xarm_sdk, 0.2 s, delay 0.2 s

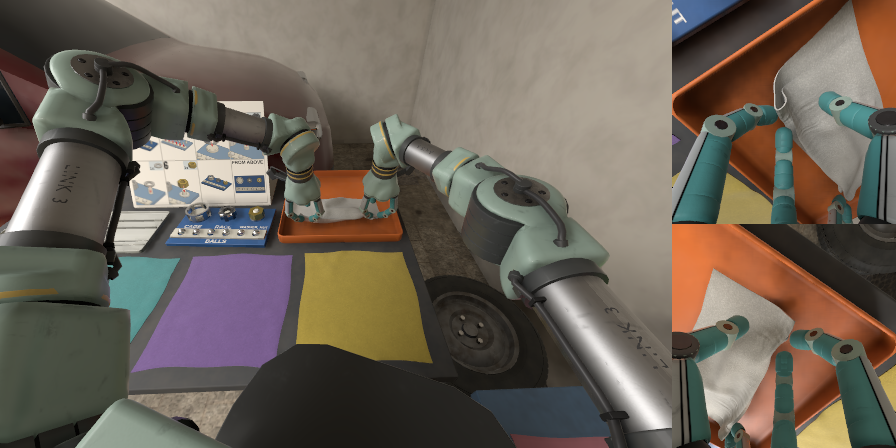R 655 90 39, 19 7 -98, -92 -33 -20, 34, tips 0 -45 146, 13 8 146, -13 8 147. L 582 268 38, 19 6 -98, 92 33 20, 35, tips 0 45 146, 14 -8 146, -13 -8 147. Base. Head 18 42. Camera 107 28 483, 70 23 -67, 31 -95 0
right.set_servo_cartesian([654.9, 89.8, 39.0, -168.4, 0.0, -70.0])
right.set_gripper_position(205)
right.move_thumb(0.0, -44.8, 146.4)
right.move_index(13.1, 7.6, 146.3)
right.move_middle(-13.2, 7.9, 146.7)
left.set_servo_cartesian([582.0, 267.6, 38.1, 168.5, 0.2, 109.9])
left.set_gripper_position(207)
left.move_thumb(0.0, 44.7, 146.4)
left.move_index(13.6, -7.7, 146.4)
left.move_middle(-13.4, -7.7, 146.7)
base.move(0.0, 0.0, 0.0)
head.move(18.0, 41.9)

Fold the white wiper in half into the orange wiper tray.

right.set_servo_cartesian([643.0, 83.6, 83.7, -170.4, -0.2, -70.1])
right.set_gripper_position(204)
right.move_thumb(0.0, -44.9, 146.3)
right.move_index(13.2, 7.2, 146.4)
right.move_middle(-13.4, 7.9, 146.7)
left.set_servo_cartesian([572.5, 262.8, 82.0, 170.5, -0.1, 109.9])
left.set_gripper_position(208)
left.move_thumb(0.0, 44.8, 146.1)
left.move_index(13.7, -7.6, 146.4)
left.move_middle(-13.8, -7.3, 146.8)
base.move(0.0, -0.1, 0.0)
